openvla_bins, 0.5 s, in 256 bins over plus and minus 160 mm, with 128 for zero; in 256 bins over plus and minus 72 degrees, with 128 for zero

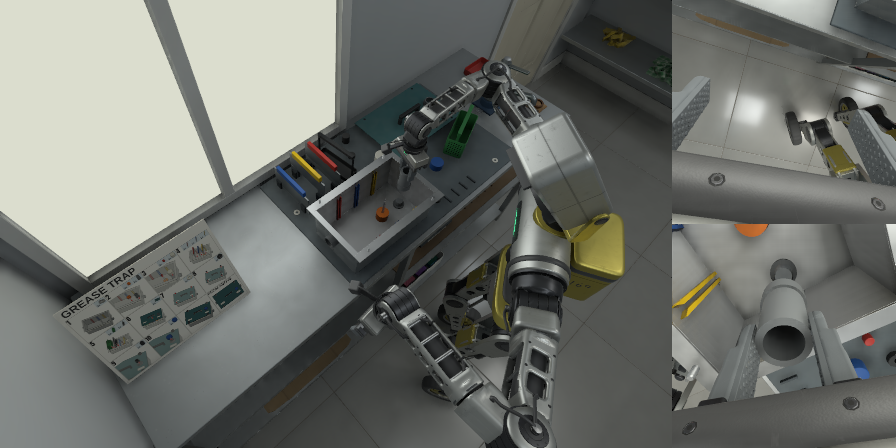R 226 -164 1284, 0 51 86, -43 -78 46, 38. L 88 216 986, -18 26 95, 70 -64 31, 110. Base. Camera 1219, 1 -51 -86

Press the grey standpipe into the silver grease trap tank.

127 159 181 128 128 128 68 128 128 128 128 128 128 255 128 128 128
